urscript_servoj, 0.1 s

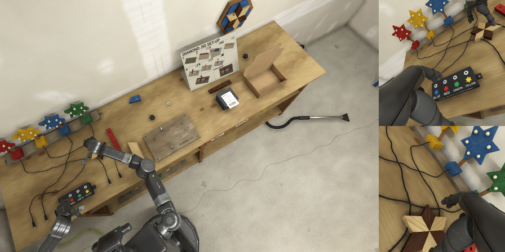R joints 100 15 -51 54 53 -78 13, 761 -127 70, 3 0 -100, 96 28 3, 96, tips 15 -12 123, 24 105 124, 6 106 125, -10 40 66, -22 39 60. L joints 115 31 -55 112 73 -116 70, 493 113 186, 0 0 -100, -100 0 0, 96, tips 15 12 123, 24 -105 124, 6 -106 125, -10 -40 66, -22 -39 60. Torso joints 119. Base. Camera 34 -347 1409, 29 -23 -93, -68 -73 -3
servoj([1.7506, 0.2682, -0.8971, 0.9378, 0.9167, -1.3580, 0.2229]) # right
rq_move(0) # right
set_thumb([0.015, -0.012, 0.123]) # right
set_index([0.024, 0.105, 0.124]) # right
set_middle([0.006, 0.106, 0.125]) # right
set_ring([-0.010, 0.040, 0.066]) # right
set_little([-0.022, 0.039, 0.060]) # right
servoj([2.0003, 0.5478, -0.9659, 1.9591, 1.2803, -2.0159, 1.2168]) # left
rq_move(0) # left
set_thumb([0.015, 0.012, 0.123]) # left
set_index([0.024, -0.105, 0.124]) # left
set_middle([0.006, -0.106, 0.125]) # left
set_ring([-0.010, -0.040, 0.066]) # left
set_little([-0.022, -0.039, 0.060]) # left
set_torso([0.119])
set_base([0.000, 0.000, 0.0000])

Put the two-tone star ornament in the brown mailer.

servoj([1.6839, 0.2782, -0.8999, 0.9516, 0.8996, -1.3110, 0.2241]) # right
set_middle([0.005, 0.106, 0.125]) # right
set_little([-0.021, 0.039, 0.060]) # right
set_index([0.024, -0.106, 0.124]) # left
set_middle([0.005, -0.106, 0.125]) # left
set_little([-0.021, -0.039, 0.061]) # left
